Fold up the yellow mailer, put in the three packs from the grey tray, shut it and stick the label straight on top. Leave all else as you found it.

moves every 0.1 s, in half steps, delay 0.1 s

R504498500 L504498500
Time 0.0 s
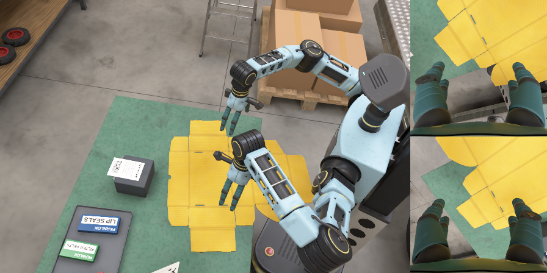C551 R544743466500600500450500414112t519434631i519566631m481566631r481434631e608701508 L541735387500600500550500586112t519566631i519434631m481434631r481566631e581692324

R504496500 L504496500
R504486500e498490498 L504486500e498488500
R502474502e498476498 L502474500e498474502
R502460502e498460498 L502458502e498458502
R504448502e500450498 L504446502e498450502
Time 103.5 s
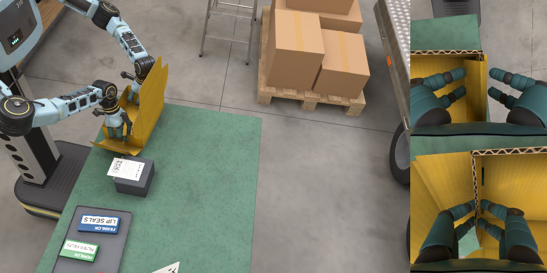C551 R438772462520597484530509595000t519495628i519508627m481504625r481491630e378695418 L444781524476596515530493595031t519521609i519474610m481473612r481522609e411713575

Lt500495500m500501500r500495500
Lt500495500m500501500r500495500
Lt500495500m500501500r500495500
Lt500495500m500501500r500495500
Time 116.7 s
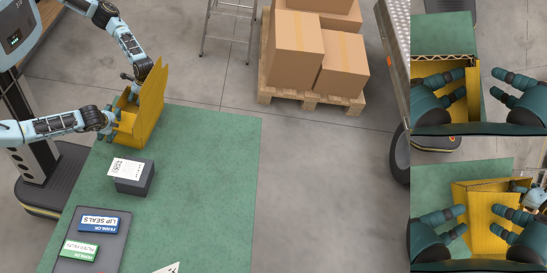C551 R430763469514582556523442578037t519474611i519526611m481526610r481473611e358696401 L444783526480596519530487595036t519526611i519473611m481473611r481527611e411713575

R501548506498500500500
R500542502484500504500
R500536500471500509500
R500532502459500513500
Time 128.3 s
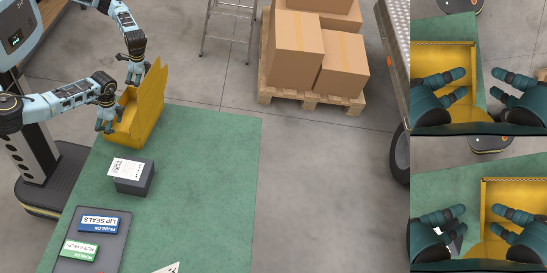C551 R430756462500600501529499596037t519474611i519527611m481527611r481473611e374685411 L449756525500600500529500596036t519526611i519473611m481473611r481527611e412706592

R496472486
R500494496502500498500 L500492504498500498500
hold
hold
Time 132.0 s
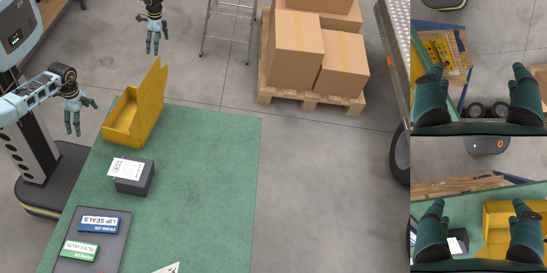C551 R403749465507600504529494596112t519434632i519566631m481566631r481434631e359682399 L463750582504600493529506595112t518566631i519434631m481434631r481566631e395694625

hold
hold
L498498500
hold
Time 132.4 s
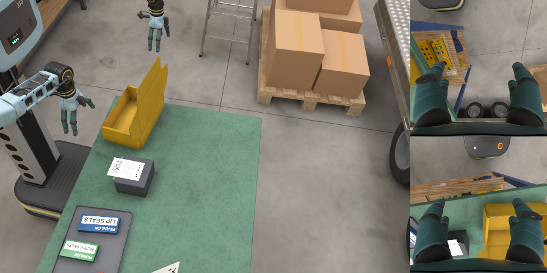C551 R401749465507600504529494596112t519434632i519566631m481566631r481434631e358682398 L464750586504600493529505595112t518566631i519434631m481434631r481566631e394693626

hold
hold
hold
R496498498 L496498498
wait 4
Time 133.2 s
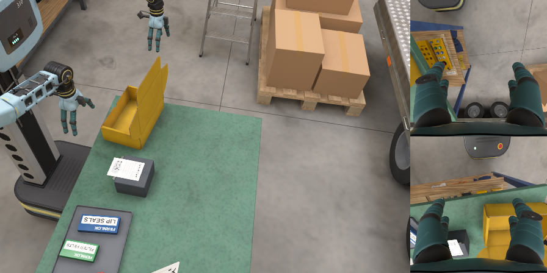C551 R400749465507600504529494596112t519434632i519566631m481566631r481434631e358682398 L464749586504600494529505596112t518566631i519434631m481434631r481566631e394693626

B503497501
B511489504
B523478509
L503498492 B534469513
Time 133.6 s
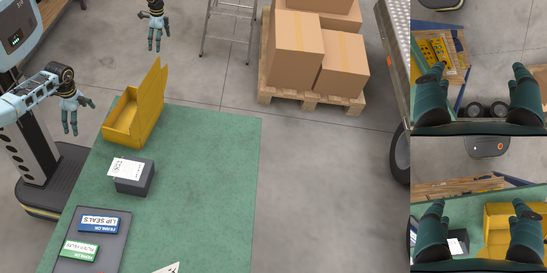C551 R402749464507600503528495596112t519434632i519566631m481566631r481434631e360682396 L465749585504600493529505596112t518566631i519434631m481434631r481566631e395693624

B541463515
B542461515
B538465514
B529473511
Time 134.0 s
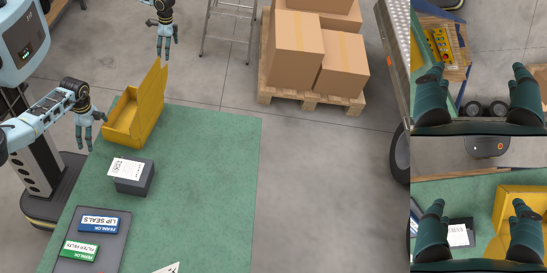C551 R418750447506600504524494597112t519434632i519566631m481566631r481434631e376682381 L476749571504600494525505597112t518566631i519434631m481434631r481566631e403693610

B517484507
hold
hold
hold
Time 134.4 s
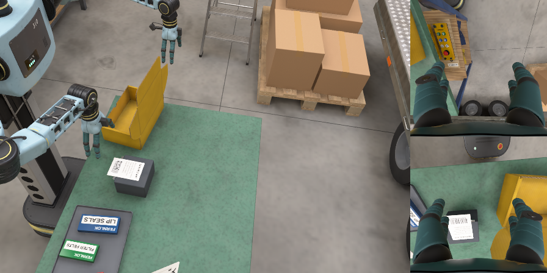C551 R424749442506600504522494597112t519434632i519566631m481566631r481434631e386682373 L479749567504600494523505597112t518566631i519434631m481434631r481566631e406693603

hold
hold
hold
hold
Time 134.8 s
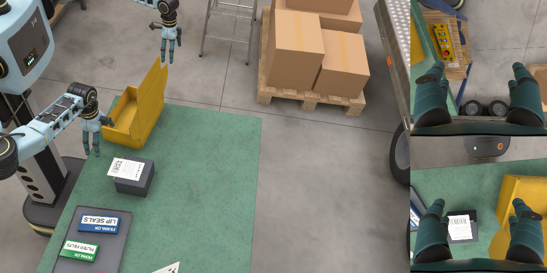C551 R424749442506600504522495597112t519434632i519566631m481566631r481434631e385682373 L479749567504600494523505597112t518566631i519434631m481434631r481566631e407693603

hold
hold
hold
hold
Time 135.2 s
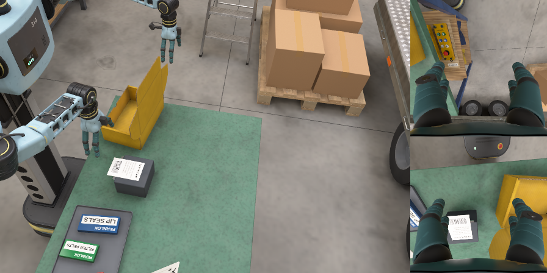C551 R423749443506600504522495597112t519434632i519566631m481566631r481434631e385682373 L479749568504600494523505597112t518566631i519434631m481434631r481566631e407693603

R505500472500498500500t500505500i500495500m500495500r500505500 Lt500495500i500505500m500505500r500495500
R511502445498496502500t500512499i500488500m500488500r500512500 Lt500488500i500512500m500512500r500487500
R514506415498492502500i500488500m500488500 Li500512500m500512500r500488500
R511512397498492502500t500510499i500489500m500489500r500510499 Lt500490500i500511500m500511500r500488500
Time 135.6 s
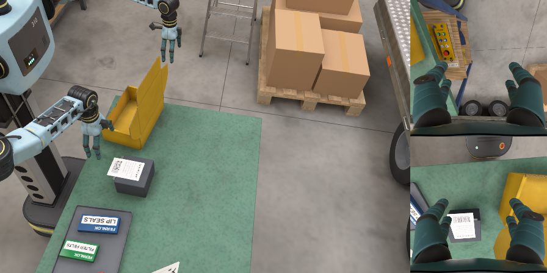C551 R425749437506600504521495598100t519443632i519558631m481559631r481442632e383682371 L479749568504600494523505597100t519557632i519441631m481442631r481558631e407693603

R509516387498492502500t500511500i500489500m500489500r500510500 Lt500490500i500511500m500511500r500489500
R509518383498492502500t500506500i500495500m500491500r500510500 Lt500490500i500511500m500511500r500488500
R509518383496492502500t500505500i500496500m500496500r500504500 Lt500490500i500511500m500511500r500489500
R509518383496492502500i500496500m500497500r500504500 Lt500490500i500511500m500511500r500489500
